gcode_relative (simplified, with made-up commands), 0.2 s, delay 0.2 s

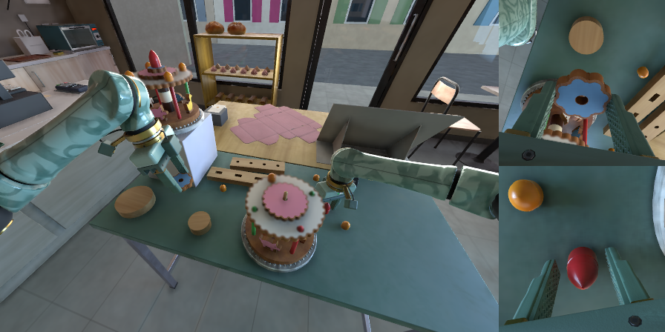R 538 -267 17, 0 0 -100, -25 97 0, 49. L 480 173 220, 0 -25 -97, 100 0 0, 53. Base. Head 0 41. Camera 169 0 537, 75 0 -66, 0 -100 0

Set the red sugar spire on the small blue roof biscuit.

T1 G91 G1 X0.5 Y0.2 Z-0.8 A0.0 B0.0 C0.0 S27.0
T2 G91 G1 X0.0 Y0.0 Z0.0 A0.0 B0.0 C0.0 S50.6
